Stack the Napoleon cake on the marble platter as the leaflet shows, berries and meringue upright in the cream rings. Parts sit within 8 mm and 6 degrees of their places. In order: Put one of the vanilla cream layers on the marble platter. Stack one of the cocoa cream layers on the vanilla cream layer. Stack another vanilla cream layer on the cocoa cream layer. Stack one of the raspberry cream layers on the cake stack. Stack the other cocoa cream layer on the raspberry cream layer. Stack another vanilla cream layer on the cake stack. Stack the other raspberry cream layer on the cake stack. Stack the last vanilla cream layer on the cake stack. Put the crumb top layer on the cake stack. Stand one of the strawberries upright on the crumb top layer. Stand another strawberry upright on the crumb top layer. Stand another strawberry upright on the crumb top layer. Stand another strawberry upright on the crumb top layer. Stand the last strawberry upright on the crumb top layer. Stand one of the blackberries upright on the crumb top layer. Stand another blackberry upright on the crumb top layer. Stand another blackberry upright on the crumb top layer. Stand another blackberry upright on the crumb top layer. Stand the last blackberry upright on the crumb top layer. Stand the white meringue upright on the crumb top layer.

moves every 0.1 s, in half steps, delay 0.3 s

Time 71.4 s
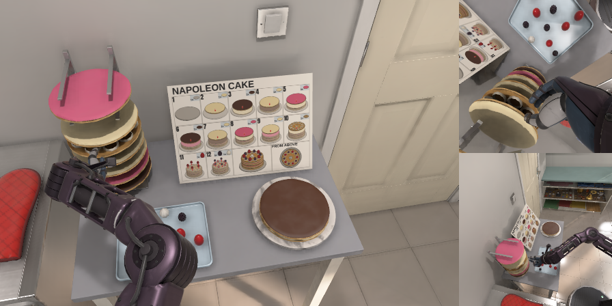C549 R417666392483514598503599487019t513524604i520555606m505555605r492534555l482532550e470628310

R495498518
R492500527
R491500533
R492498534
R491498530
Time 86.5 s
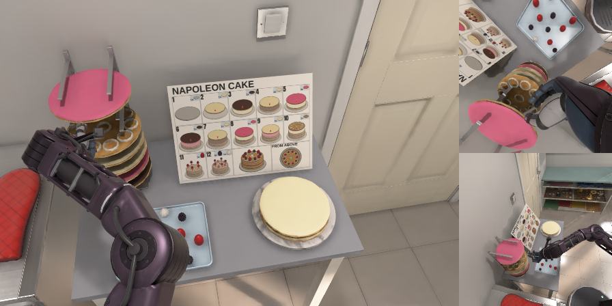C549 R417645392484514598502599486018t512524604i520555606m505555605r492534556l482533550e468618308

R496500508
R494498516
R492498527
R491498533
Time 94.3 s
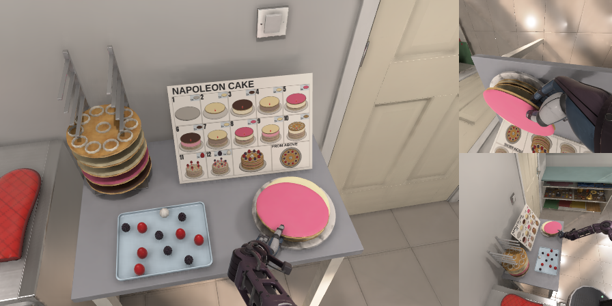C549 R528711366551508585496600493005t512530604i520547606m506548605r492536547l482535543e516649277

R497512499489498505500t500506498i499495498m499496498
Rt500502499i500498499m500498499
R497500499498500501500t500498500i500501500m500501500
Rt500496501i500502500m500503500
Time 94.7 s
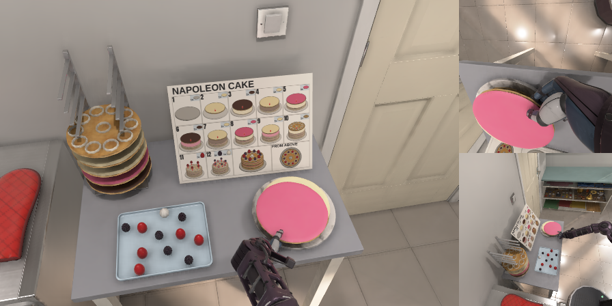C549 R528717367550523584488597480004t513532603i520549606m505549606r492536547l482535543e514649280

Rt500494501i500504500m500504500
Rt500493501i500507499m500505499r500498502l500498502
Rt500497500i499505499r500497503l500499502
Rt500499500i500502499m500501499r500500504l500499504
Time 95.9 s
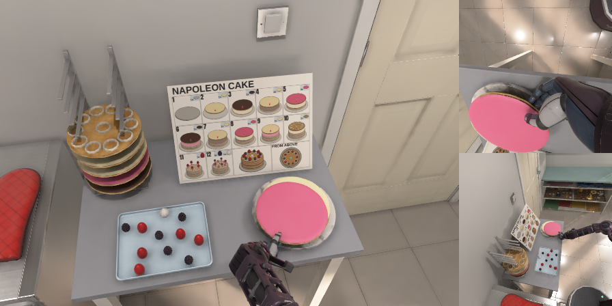C549 R526717363549524584488597479019t512524604i520555606m505555605r492534553l482532549e516649278

R493484500500486500500
R501490509500490500500
R509494521
R511498524
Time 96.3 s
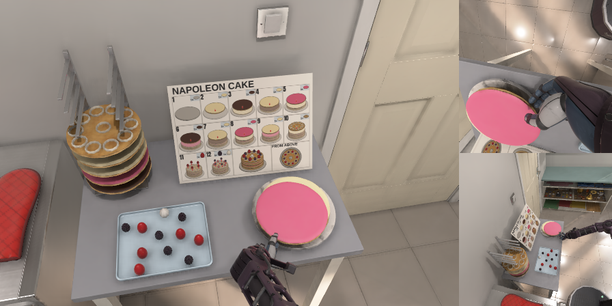C549 R523714361540524589490597478019t512524604i520555606m505555605r492534555l482532550e518647274

R509498521
R505498511
R501498504
hold
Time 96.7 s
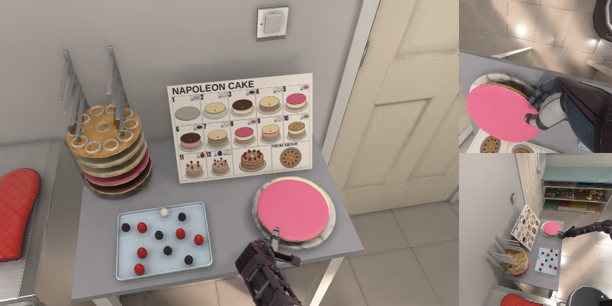C549 R525713366537524590491597478019t512524604i520555606m505555605r492534555l482532550e517647276

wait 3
R499500498
R499502498
hold
hold
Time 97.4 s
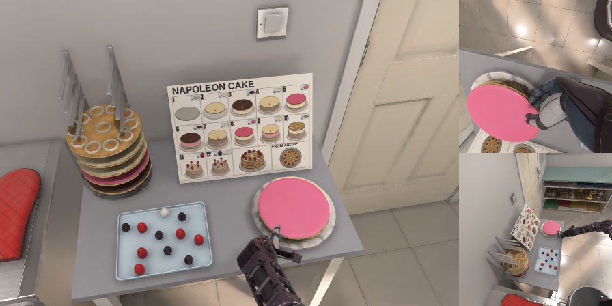C549 R526713366537524590491597478019t512524604i520555606m505555605r492534555l482532550e517647277

hold
R499498503
R503498508
R505498511
R504498509e496506505
R502498506e498508501
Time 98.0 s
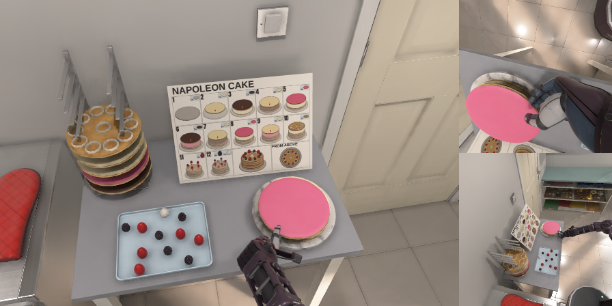C549 R526713367537524590491597478019t512524604i520555606m505555605r492534555l482532550e517647277

R499498498
R493494490
R487486480502502499500
R487472477505508497500
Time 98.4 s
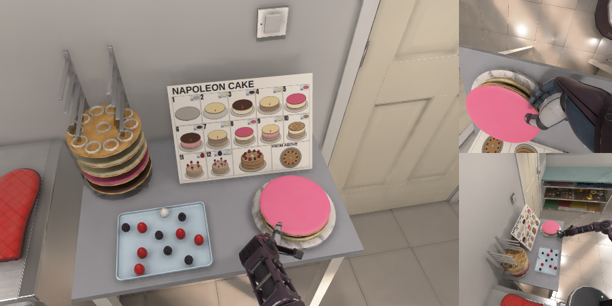C549 R527713369537524590491597478019t512524604i520555606m505555605r492534555l482532550e516648278

R485462481508512497500
R478460486509512496500
R467466491508508497500
R446480498505498497500
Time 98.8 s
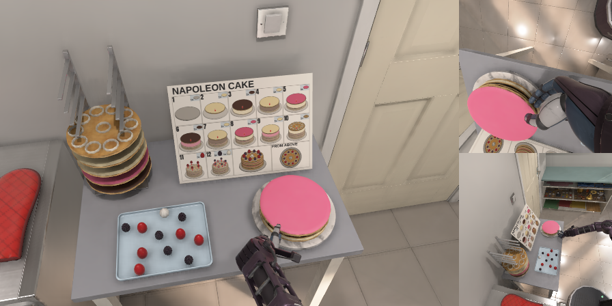C549 R525711366539523589491597479019t512524604i520555606m505555605r492534555l482532550e518647275

R422490506502490499500
R401496511500482500500
R390498511500480500500
R386500509500478500500
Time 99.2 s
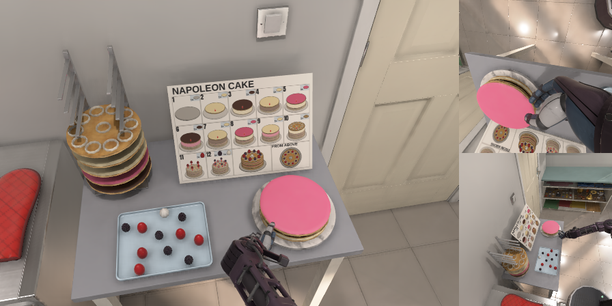C549 R519704364544517588492599485019t512524604i520555606m505555605r492534555l482532550e519646273

R381500509500478500500e471498543
R384498510500478500500e466496547
R382498511500478500500e460496551
R384498510500478500500e457502548
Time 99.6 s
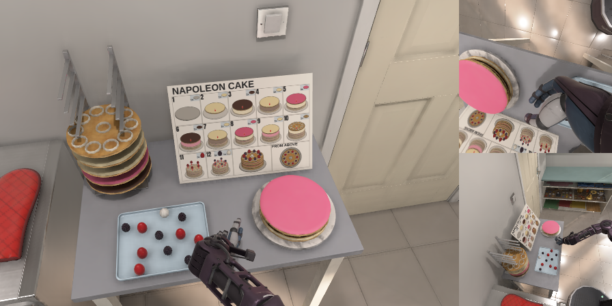C549 R497704366532517593494599484019t512524604i520555606m505555605r492534555l482532550e515647280

R384498510500478500500e456504546
R384498510500478500500e450504548
R385500512500478500500
R385498512500478500500
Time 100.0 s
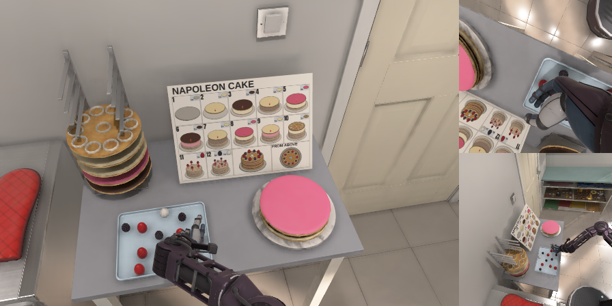C549 R470704369515517597497599483019t512524604i520555606m505555605r492534555l482532550e504646292

R385500512500478500500
R384502513500478500500
R388506519500480500500
R399520536503482501500
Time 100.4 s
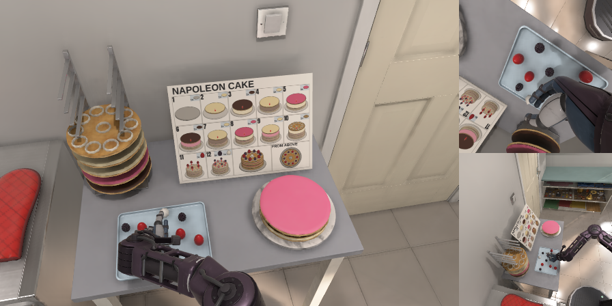C549 R446704372500517598500598483019t512524604i520555606m505555605r492534555l482532550e492647302

R414536555504486499500
R439548567504490499500
R463552568503494501500
R484542552503498501500
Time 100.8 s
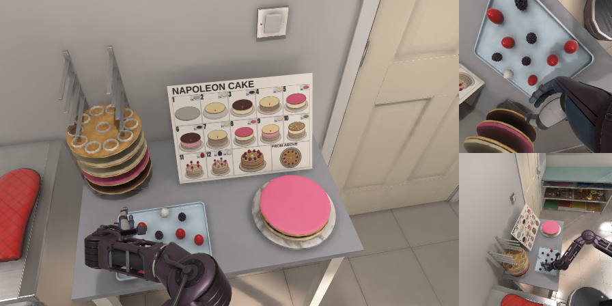C549 R426706377488517598502599483019t512524604i520555606m505555605r492534555l482532550e481650308

R493528533
R499514513503500501500i500501500
R503508505
Rm500502501
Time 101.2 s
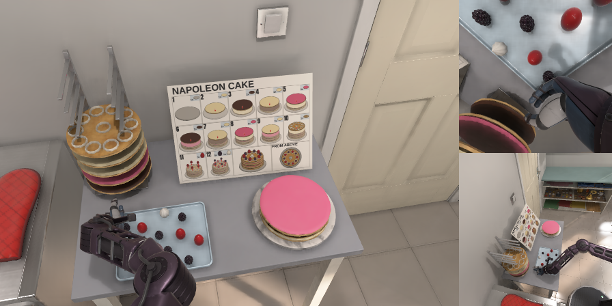C549 R417715391484515598503599486018t512524604i520555605m505555605r492534555l482532550e466658312

hold
R502502499m500503501
Rm500503500
R501502502
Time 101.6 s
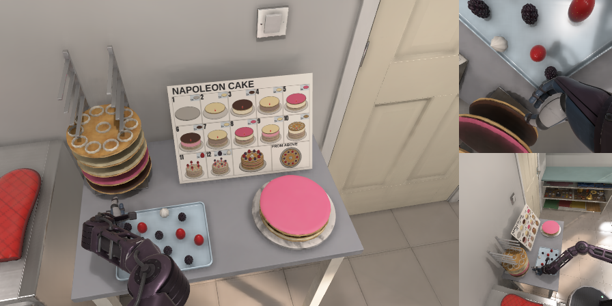C549 R416717392483514598502599486018t512524604i520555605m505553605r492534555l482532550e464659312

R500502507m500504500
R498502518
R496504529m500504501
R494504535
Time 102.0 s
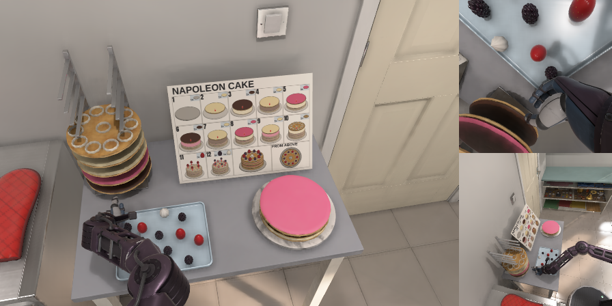C549 R416717393483514598502599486018t513524604i520555605m505554605r492534555l482532550e464659312

R496504537m500504501
R496504537
R497502531
R497498521m500499500
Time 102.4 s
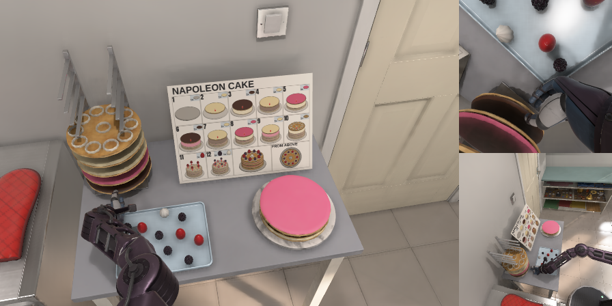C549 R415717399483514598502599486019t513524604i520555605m505555605r492534555l482532550e459660313

R499498510m500498500
Rm500497500
R499498498
Rt500504501i500494500m500494500
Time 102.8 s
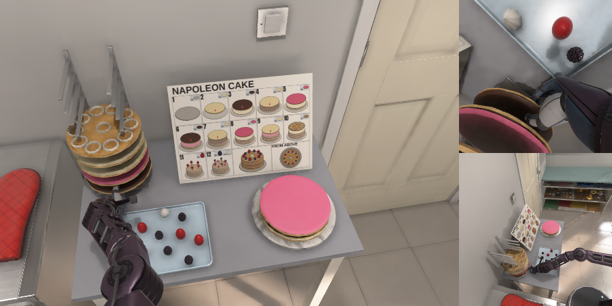C549 R415717405483514598502599486020t513524604i520555605m505558606r492534555l482532550e452662313

Rm500494500
Rt500504500i500494500m500494499
Rt500506500i500494500m500493500
Rt500506500i500494500m500494500
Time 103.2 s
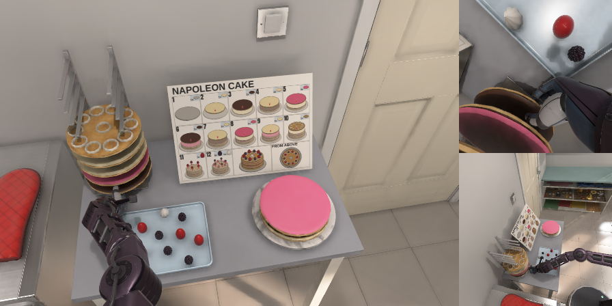C549 R415717405483514598502599487013t513526605i520551606m505551606r492534555l482532550e451662313

Rt500502499i500498499m500498499
Rt501506497i499496498m500497497l500501499
Rt501511495i498495497m499495496r500500498l501500498
Rt501512496i498494498l501500498
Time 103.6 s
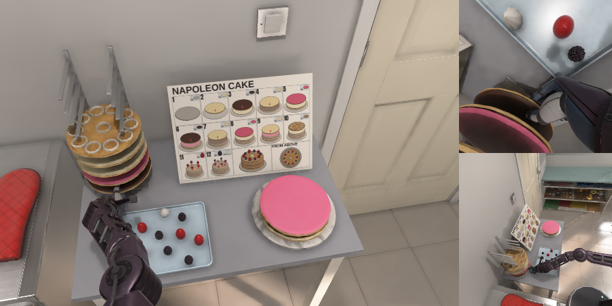C549 R415717405483514598502599487007t513528606i521548606m506548607r492534555l482532550e451662313

R501498487502500499500t501511497r500500498l501500498
R504498473504500499500t501510497m500495498r500500498l500500498e531486503
R507496457508500502500r500500498l500500498
R510492443511500502500r500500498l500500498
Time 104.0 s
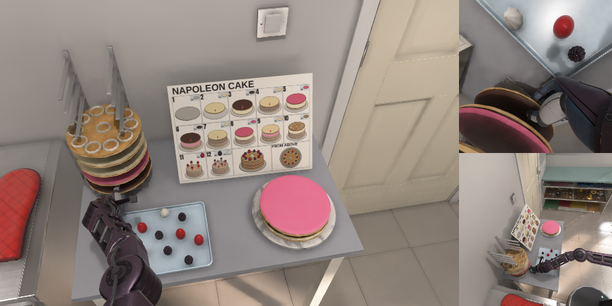C549 R415717405483514598503599487005t512530604i520547605m505548605r492534553l483533548e451662313

R511478433515500504500
R512466427519500504500r500500498l500501498
R511458423522500504500
R512458420521500503500
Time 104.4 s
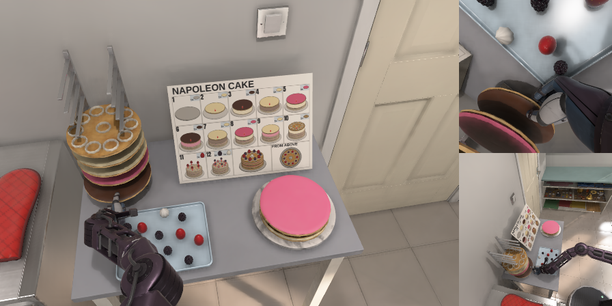C549 R417715394483506598501600494005t512530604i520547606m505548605r492534551l482533546e465659312

R512464413517500503500r500501498l500501499
R514474406511500502500
R521480402507500500500
R532482404504504499500
